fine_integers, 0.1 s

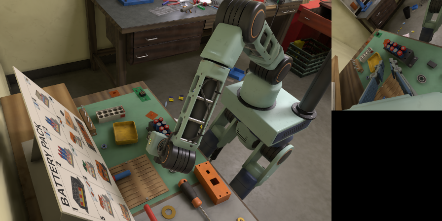R 439 -44 107, -25 -75 -62, -79 52 -31, 20. Base. Camera 790 469 795, -44 -60 -67, -85 51 11
43919,-4356,10740,9763,-21850,8571,2024,0,0,0

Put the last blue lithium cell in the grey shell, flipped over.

46244,-3641,9640,8009,-24880,7013,2024,-18,4,0
